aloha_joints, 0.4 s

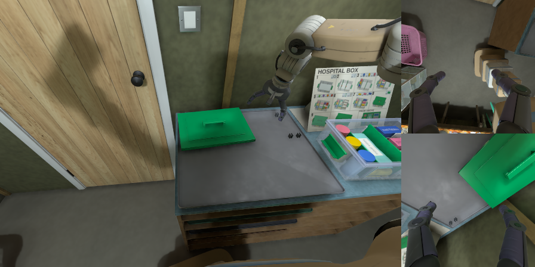R joints 110 41 -124 67 -64 12 82, 532 -441 178, 25 -6 -97, 78 60 16, 125, tips 0 -71 146, 0 70 147. L joints 154 32 -138 95 -82 49 -136, 368 353 383, 0 0 -100, 0 -100 0, 91, tips 0 54 146, 0 -53 147. Torso joints 529. Base. Head -18 46. Camera 97 -21 600, 66 -22 -72, -31 -95 0
[2.695, 0.556, -2.416, 1.661, -1.434, 0.854, -2.380, 0.72, 0.000, 0.054, 0.146, 0.000, -0.053, 0.147, 1.921, 0.714, -2.162, 1.173, -1.116, 0.203, 1.423, 0.99, 0.000, -0.071, 0.146, 0.000, 0.070, 0.147, 0.529, 0.000, 0.000, 0.000, -0.314, 0.801]

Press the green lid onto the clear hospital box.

[2.694, 0.549, -2.410, 1.662, -1.434, 0.857, -2.372, 0.73, 0.000, 0.055, 0.146, 0.000, -0.054, 0.147, 1.919, 0.719, -2.164, 1.168, -1.111, 0.207, 1.415, 1.00, 0.000, -0.072, 0.146, 0.000, 0.071, 0.147, 0.529, 0.004, 0.035, 0.022, -0.314, 0.802]
